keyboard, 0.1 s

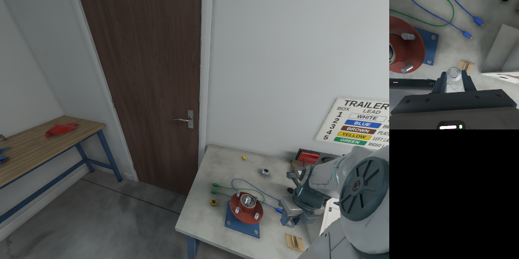R 346 549 255, 0 100 0, 100 0 4, 36. Base. Camera 668, 0 52 85, 100 0 0

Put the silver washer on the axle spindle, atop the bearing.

> a17 r10 w9 q1 x10
